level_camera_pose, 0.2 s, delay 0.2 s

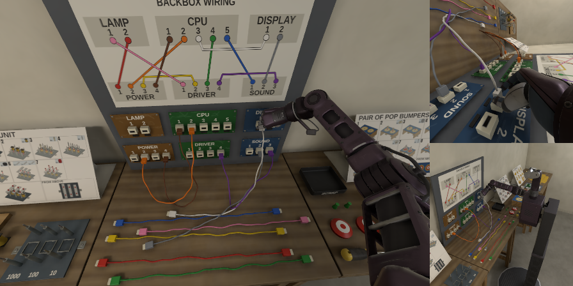R 184 407 528, -14 76 63, -97 3 -24, 3, tips 16 32 103, 13 57 106, 6 38 53, -9 36 47, -19 35 43. Base. Head -4 43. Camera 1526, 0 68 73, 100 0 0
R546602382486576563403503476003t500500500i500500500m500500500r500500500l500500500 B500500500 E500500

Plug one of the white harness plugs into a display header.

R546602382487576563403504476000t498509497i501486497
